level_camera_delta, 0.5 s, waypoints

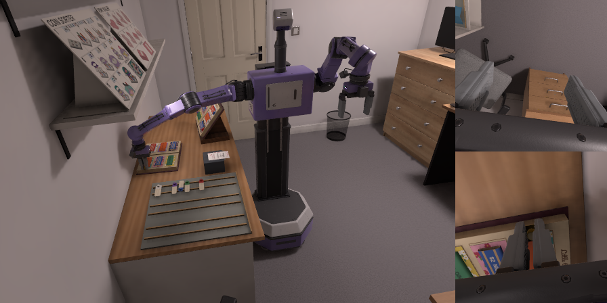R -528 839 1322, 0 100 0, -100 0 -5, 12. L 461 473 1042, 0 100 0, 99 0 13, 94. Base. Camera 884, -4 51 86, 100 8 0

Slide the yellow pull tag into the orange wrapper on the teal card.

R500500500500500499515 L500500500 B500500500
